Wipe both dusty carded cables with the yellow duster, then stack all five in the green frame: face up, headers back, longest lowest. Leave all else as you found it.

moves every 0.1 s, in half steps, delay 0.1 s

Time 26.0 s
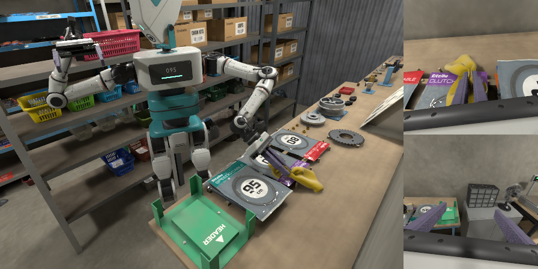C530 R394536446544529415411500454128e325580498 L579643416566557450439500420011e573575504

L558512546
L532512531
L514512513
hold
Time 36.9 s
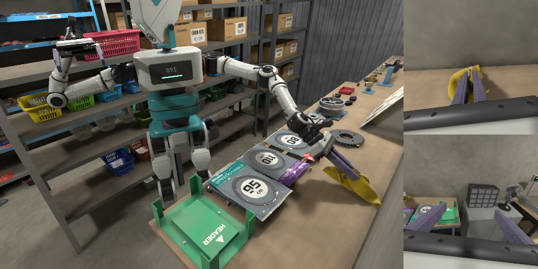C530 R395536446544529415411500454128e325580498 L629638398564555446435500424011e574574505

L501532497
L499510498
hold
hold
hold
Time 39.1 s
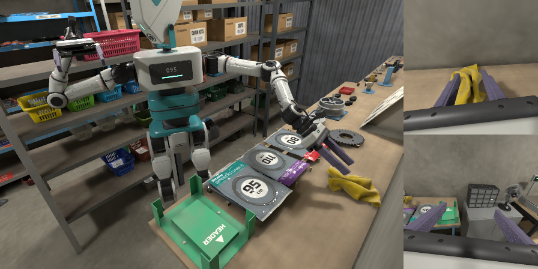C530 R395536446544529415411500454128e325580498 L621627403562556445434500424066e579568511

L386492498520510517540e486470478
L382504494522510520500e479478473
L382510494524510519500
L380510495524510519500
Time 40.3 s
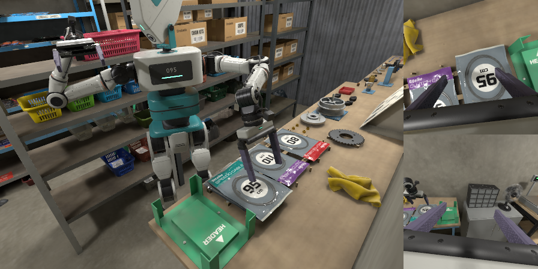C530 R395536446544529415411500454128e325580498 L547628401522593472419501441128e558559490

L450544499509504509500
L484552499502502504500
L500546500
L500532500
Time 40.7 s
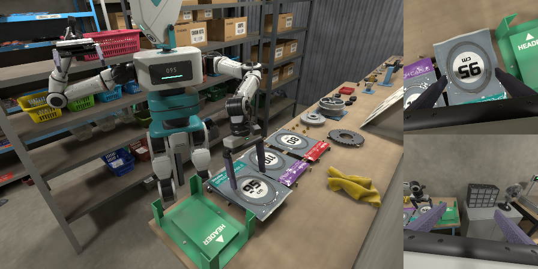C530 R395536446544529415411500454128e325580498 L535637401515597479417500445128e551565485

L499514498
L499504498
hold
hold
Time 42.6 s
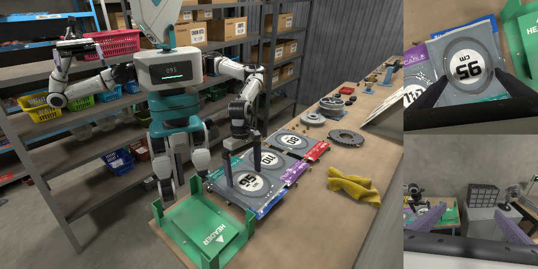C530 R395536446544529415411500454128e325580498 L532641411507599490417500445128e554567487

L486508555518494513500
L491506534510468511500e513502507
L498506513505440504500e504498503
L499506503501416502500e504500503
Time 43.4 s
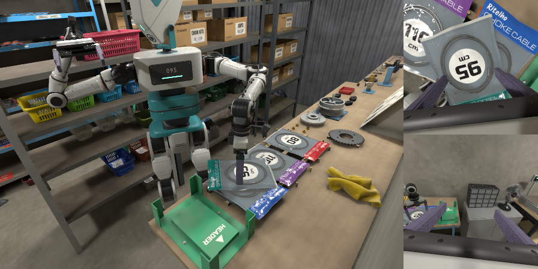C530 R395536446544529415411500454128e325580498 L530641419500600500492500400128e557568489

L501506502500392500500
L501506502501392502500e504500500
L502506499501392502500
L501506502503392501500
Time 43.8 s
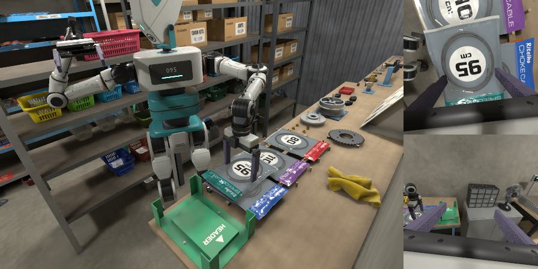C530 R395536446544529415411500454128e325580498 L530641419500600499568500427128e558568489

L501506502503392501500
L499506503501392502500e499500498
L500506500501392502500
L500506500501392502500
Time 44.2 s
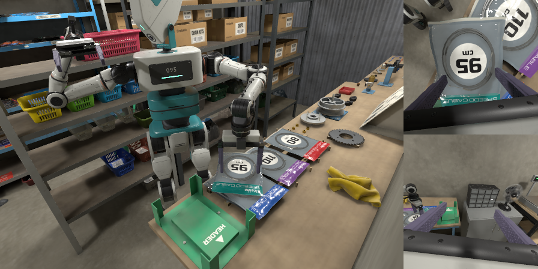C530 R395536446544529415411500454128e325580498 L530641420500600500600500499128e558568489

L500506500501394502500e499502498
L498506501501406502500
L500504500501426502500
L500500500501458502500
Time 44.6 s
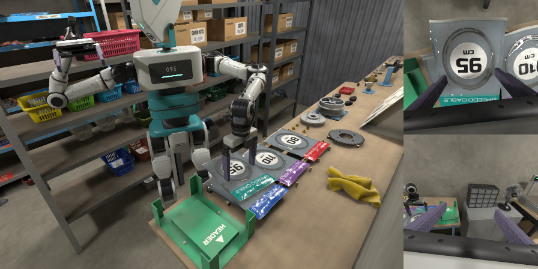C530 R395536446544529415411500454128e325580498 L530641420500600500574500567128e557568489

L500498500
L500496500
hold
L500498500
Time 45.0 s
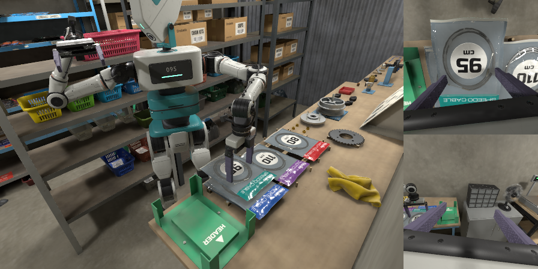C530 R395536446544529415411500454128e325580498 L530641420500600501566500575128e557568489

hold
L502496504498500501460
L513476516496498500460
L528458533492496502460
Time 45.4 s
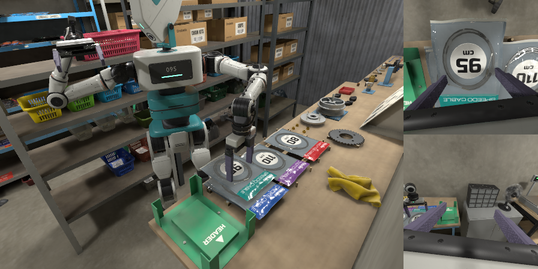C530 R395536446544529415411500454128e325580498 L530640420499600500566501575127e558568490

L547462555487494505460
L560478572483492507460
L565488581481490507460
L563490582481490507460
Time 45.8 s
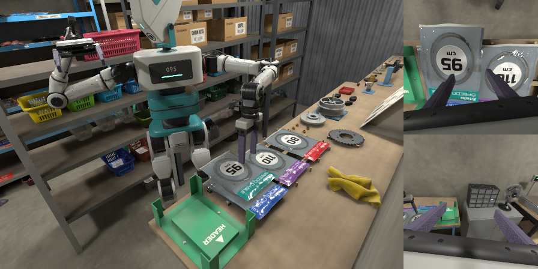C530 R395536446544529415411500454128e325580498 L541633433497599488562511578073e575565505

L562488580482492505460e563496629
L564488579482492505500e549494632
L566488578483492507500e536494637
L564488579483492507500
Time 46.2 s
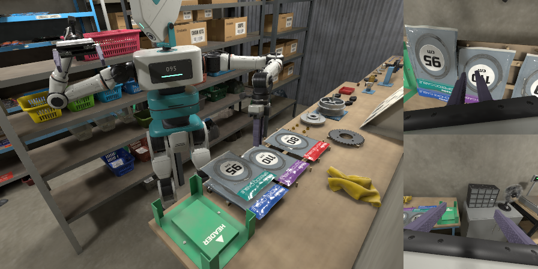C530 R395536446544529415411500454128e326580498 L555631451494596473555526579022e589565534

L564488579483490507500
L562490576485490506500
L550490562487494505500
L537492544490496503500
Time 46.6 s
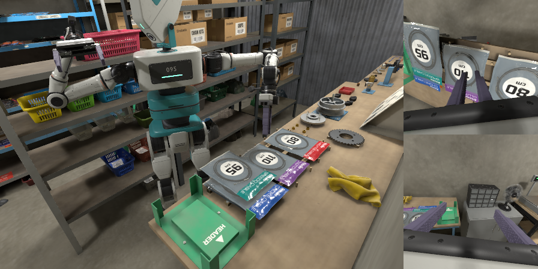C530 R395536446544529415411500454128e325580498 L568628468492591460549539578022e590564565

L519496524
hold
L500502500500500500500
hold
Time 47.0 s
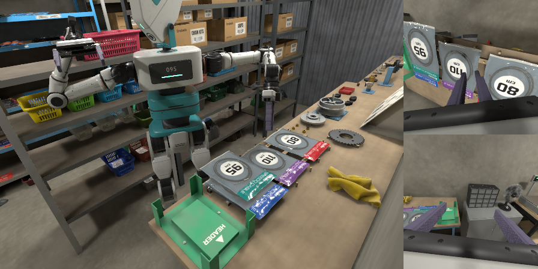C530 R395536446544529415411500454128e325580498 L571627472492590456548542577022e588563576

L500500500
hold
L498500496
L488504490496504502500
L474506480493510504500
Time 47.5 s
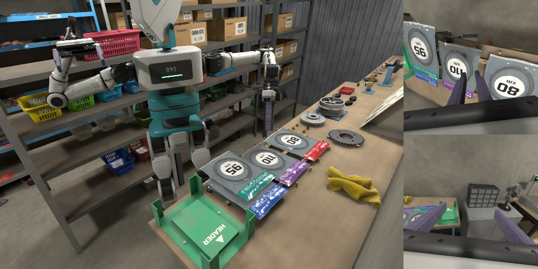C530 R395536446544529415411500454128e325580498 L571627472492590456547542577022e588563576

L458510472491516505500
L443512464488520506500
L429512458485522510500
L415512454480526513500
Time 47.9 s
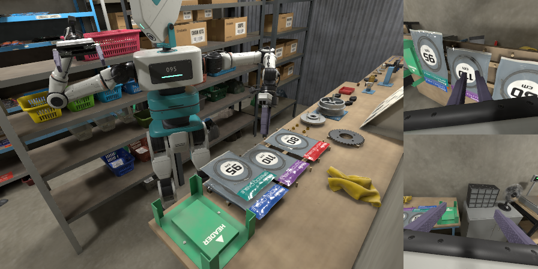C530 R395536446544529415411500454128e325580498 L563629466484586452554549569022e589564572

L402512454477528517500
L390508454473528518500
L379504455469526523500
L373498460466524527500e500534457
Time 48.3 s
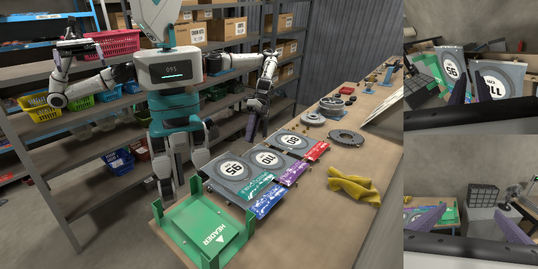C530 R395536446544529415411500454128e325580498 L542631456464574443559565548022e591566563

L373490465466518529500e498546458
L379484471462512531500e495550460
L388476475461506534500e490558464
L401470479464498535500e486568469
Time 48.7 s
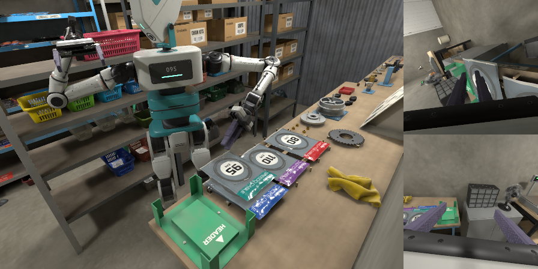C530 R395536446544529415411500454128e325580498 L514630447442548434548585520022e590575553

L420468481466490534500e482568473
L441468486467482533500e476572481
L460470492472474533500e472574490
L483478493477466530500e467574497
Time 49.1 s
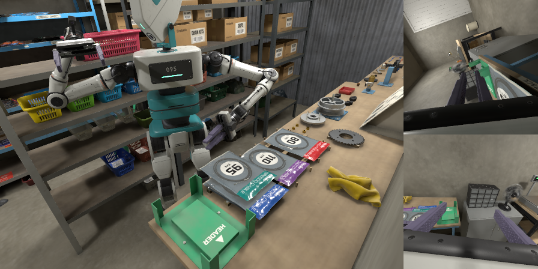C530 R395536446544529415411500454128e325580498 L496623443439514422525597497022e587590547

L504490495482462525500e464572505
L522502502489458522500e462570513
L531512508494454519500e460566519
L539520514499454516500e459558521
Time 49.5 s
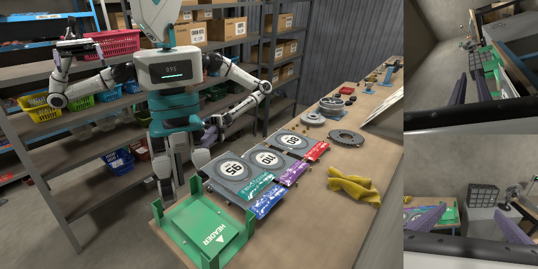C530 R395536446544529415411500454128e325580498 L496621442463492408508599488022e579605548

L543530518504456512500e460550523
L542534525506460508500e464544526
L540536529510464506500e466538525
L535534529512468505500e469532523
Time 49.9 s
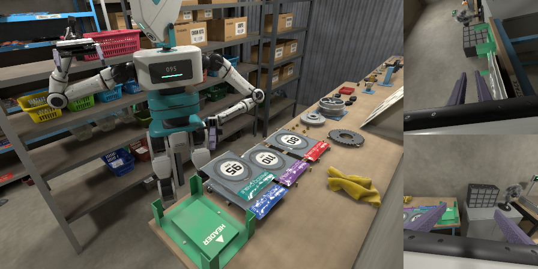C530 R395536446544529415411500454128e325580498 L505627447495492400502600492022e570616553

L529530525511474503500
L520524521508480503500
L515516515505486502500
L509510509
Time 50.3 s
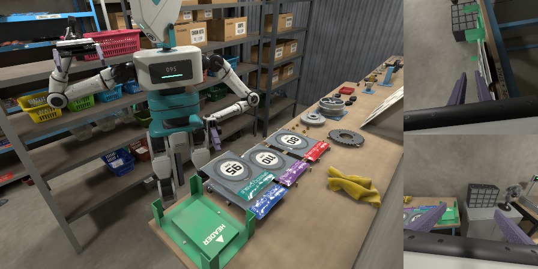C530 R395536446544529415411500454128e325580498 L511633452515500401500600500022e565622557

hold
hold
L488516511
L478532518502502499500
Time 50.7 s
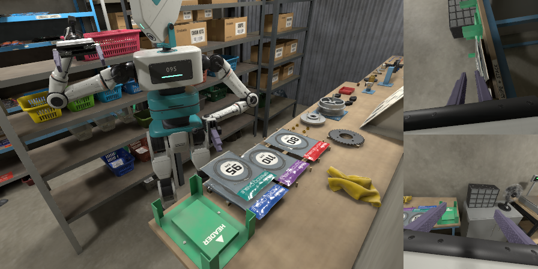C530 R395536446544529415411500454128e325580498 L512635454518501402500600501022e564622558

L483536507502504499500
L496532488500504500500
L502520474
L505506466
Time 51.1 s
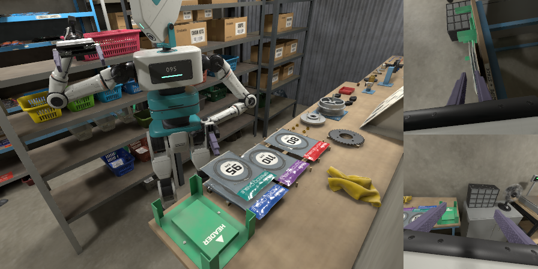C530 R395536446544529415411500454128e325580498 L509642455516501401500600501022e562624559

L506500463
L506500463
L504500464
L506500468
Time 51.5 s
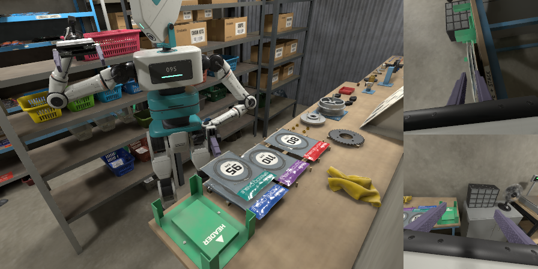C530 R395536446544529415411500454128e325580498 L511642447515501401500600501022e561625555

L503500480
L501502493
hold
L500498500500500500477
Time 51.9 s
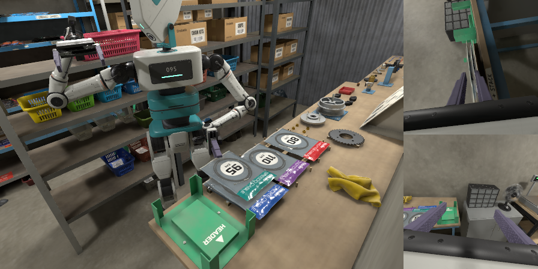C530 R395536446544529415411500454128e325580498 L511643442515501401500600501022e560626552

hold
hold
hold
hold
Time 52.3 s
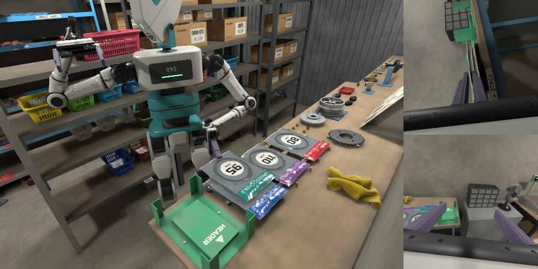C530 R395536446544529415411500454128e325580498 L511642442515501401500600501010e560626552

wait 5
R526492498506486486460 L508466507
R554482495513472468460 L520434517497500499500e534472509
R564476493516466462460 L546446537e552452527
R565476495516466462500 L573478557e563436548
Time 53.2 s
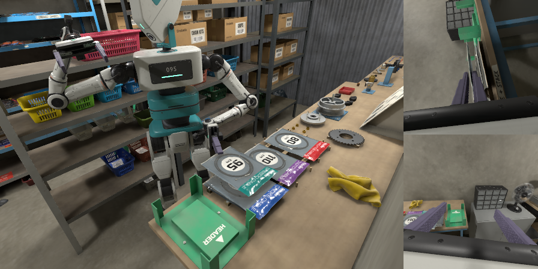C530 R401534445556528422417512445128e326581497 L513636444515502401500600502010e564623553

R566474497514466461500 L585496568497498499500e564424557
R568474496514466461500 L587502572e556416552
R566476493517466459500 L587504572
R566476493517468459460 L586504570497498499500
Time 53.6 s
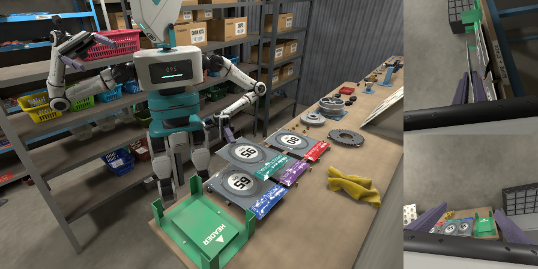C530 R415529444580517442441540430122e327583496 L530633458516501401500600501010e578606564

R570478491518468461460 L588506569497496499500
R571480490520470460460 L588506569
R570482488523474461461 L584506566
R569486484522476464500 L578506563
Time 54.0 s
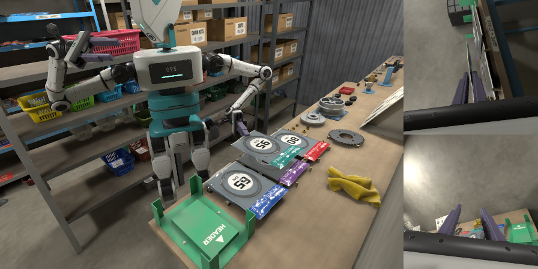C530 R431524442594497465475564428042e327582495 L549635474517501401500600501010e586585571

R569492480523478466500e526510450 L578506563499496498500
R574496477525480466500e545534431 L577504561
R584500474530482466500 L578506563
R592506468533484467500 L583506567498498501500
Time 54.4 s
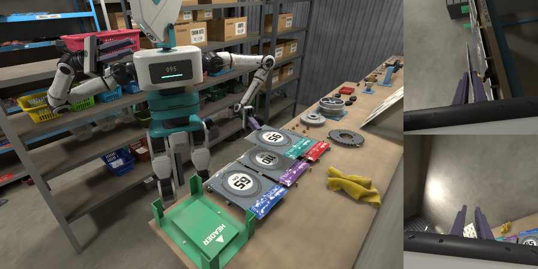C530 R446522438595478479505580440022e332584485 L566636488518501402500600501010e589571572

R597516465536486470500 L578512563
R600526462539490475500 L563524548
R597532461539494480500 L542534532
R593540463539496484500 L519536515499496498500
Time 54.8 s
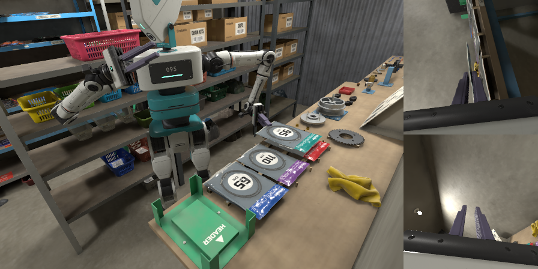C530 R467525430590462480529589465022e347589470 L582639501518501402500600501010e589566572

R589550463537498489500 L504528503
R584562463535502493500
R581574465531506499500 L500502500500500500512
R576586472528508506500
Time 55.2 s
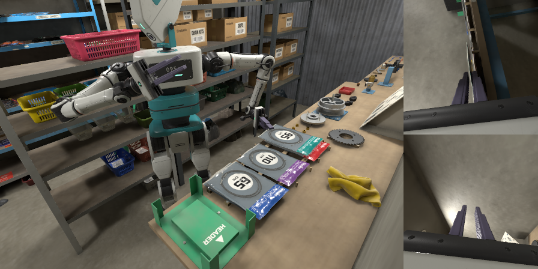C530 R487536421587460470539592492022e357581459 L584645503520500402500600500010e588571573

R567592481525510509500
R558598486521512514500
R551606489516514518500e547484478
R542610494512516523500
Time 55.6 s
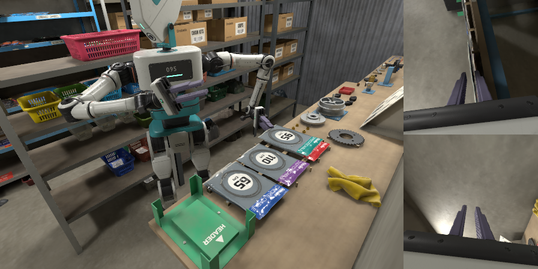C530 R501556416586472457534594506022e369579452 L584644503520500402500600501022e588571573

R535612498511516526500
R531614499510516528500
R530616500509516529500e554500487 L498500513
R529616503509516529500e560502489 L493500538
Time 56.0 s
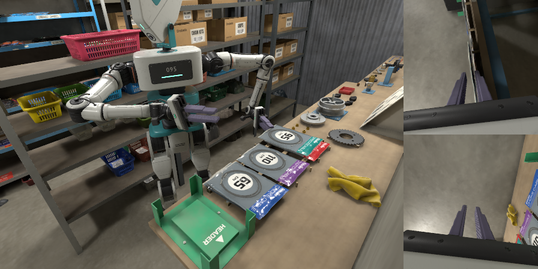C530 R510580415583492446517598511022e379578449 L584644503520500402500600500022e588571573

R527616504508516528500e563510492 L488500556
R524616503508516528500e568516496 L489500557
R525614500509518529500 L493500542
R526612502510518528500 L495500521
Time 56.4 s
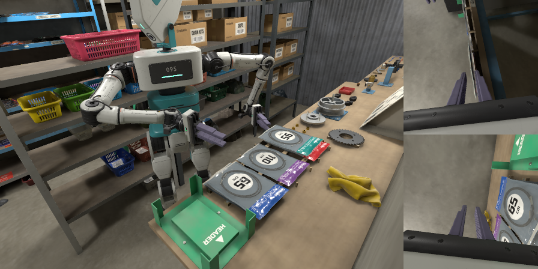C530 R516606416576512436498599515022e392581448 L582644513520501402500600501022e588572574

R522602504508514525500
R515580503506510520500e555518510
R510552502505508513500
R505524502
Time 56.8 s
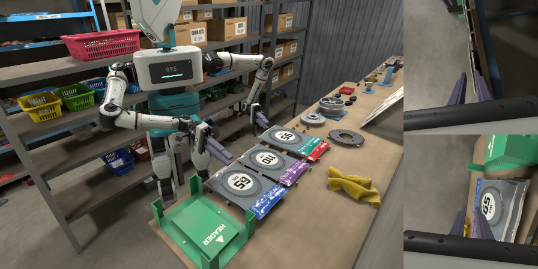C530 R520627416565528429482596522022e406586450 L582644516520500402500600500022e588572574

R500506500
hold
hold
hold
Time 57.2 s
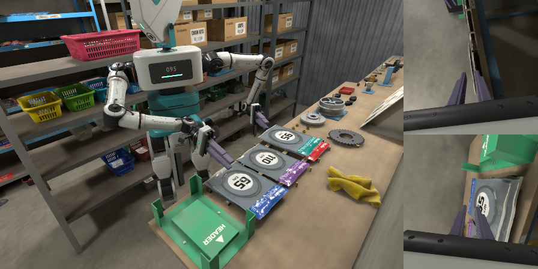C530 R521631416563531428480595523022e408587450 L582644516520500402500600500022e588572574

R507520496
R513540491500498500500
R510542493
R502532499
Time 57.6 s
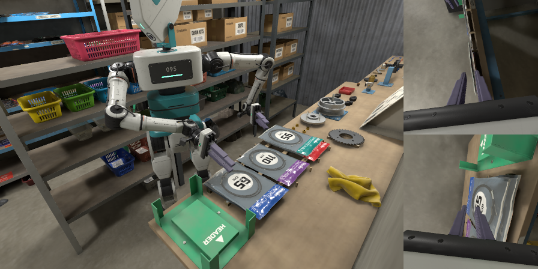C530 R522635415563531429480595523022e410589451 L582644516520500402500600500022e588572574

R490516512
R482506521
R476504524e485498497
R476504524
